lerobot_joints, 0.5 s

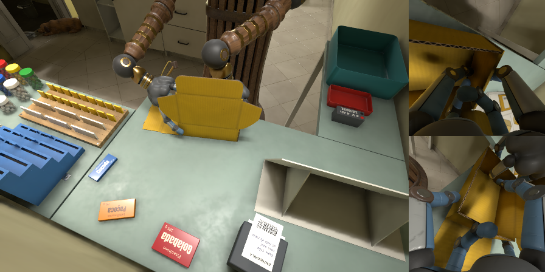R joints 3 4 6 70 55 -89 -16, 537 -75 843, -1 83 -56, 100 -1 -3, 148, tips 0 -60 175, 90 0 179, 0 107 177, 26 0 113. L joints -29 6 3 83 -23 -96 3, 541 126 844, 6 40 -92, -92 37 10, 32, tips 0 21 181, 21 -2 183, 5 -31 185, 25 1 113. Torso joints 621. Base. Camera 1060 137 1463, -55 -16 -82, -28 96 1
{"right_j1.pos": 2.6, "right_j2.pos": 4.4, "right_j3.pos": 6.4, "right_j4.pos": 69.8, "right_j5.pos": 54.5, "right_j6.pos": -88.6, "right_j7.pos": -16.2, "right_grip.pos": 75, "right_thumb_x.pos": 0.0, "right_thumb_y.pos": -60.3, "right_thumb_z.pos": 175.4, "right_index_x.pos": 89.5, "right_index_y.pos": -0.1, "right_index_z.pos": 179.3, "right_middle_x.pos": -0.4, "right_middle_y.pos": 106.9, "right_middle_z.pos": 176.9, "right_ring_x.pos": 25.6, "right_ring_y.pos": 0.2, "right_ring_z.pos": 113.0, "left_j1.pos": -29.4, "left_j2.pos": 5.6, "left_j3.pos": 2.6, "left_j4.pos": 82.9, "left_j5.pos": -22.7, "left_j6.pos": -95.9, "left_j7.pos": 3.1, "left_grip.pos": 16, "left_thumb_x.pos": 0.0, "left_thumb_y.pos": 20.8, "left_thumb_z.pos": 180.6, "left_index_x.pos": 21.2, "left_index_y.pos": -2.1, "left_index_z.pos": 182.5, "left_middle_x.pos": 4.6, "left_middle_y.pos": -30.7, "left_middle_z.pos": 184.8, "left_ring_x.pos": 24.8, "left_ring_y.pos": 0.6, "left_ring_z.pos": 113.3, "t1.pos": 620.6, "forward.pos": 0.0, "left.pos": 0.0, "turn_left.pos": 0.0}

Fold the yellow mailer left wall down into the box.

{"right_j1.pos": 2.7, "right_j2.pos": 4.1, "right_j3.pos": 6.5, "right_j4.pos": 70.1, "right_j5.pos": 54.7, "right_j6.pos": -88.2, "right_j7.pos": -15.7, "right_grip.pos": 68, "right_thumb_x.pos": 0.0, "right_thumb_y.pos": -52.1, "right_thumb_z.pos": 173.8, "right_index_x.pos": 89.2, "right_index_y.pos": -0.1, "right_index_z.pos": 179.3, "right_middle_x.pos": -3.6, "right_middle_y.pos": 97.2, "right_middle_z.pos": 179.7, "right_ring_x.pos": 25.5, "right_ring_y.pos": 0.2, "right_ring_z.pos": 113.0, "left_j1.pos": -30.2, "left_j2.pos": 8.0, "left_j3.pos": 1.6, "left_j4.pos": 76.6, "left_j5.pos": -26.0, "left_j6.pos": -96.1, "left_j7.pos": 6.2, "left_grip.pos": 9, "left_thumb_x.pos": 0.0, "left_thumb_y.pos": 25.2, "left_thumb_z.pos": 179.1, "left_index_x.pos": 14.9, "left_index_y.pos": 2.2, "left_index_z.pos": 180.1, "left_middle_x.pos": -0.9, "left_middle_y.pos": -20.8, "left_middle_z.pos": 181.1, "left_ring_x.pos": 27.2, "left_ring_y.pos": -0.6, "left_ring_z.pos": 112.8, "t1.pos": 620.4, "forward.pos": 0.0, "left.pos": -0.1, "turn_left.pos": 0.0}
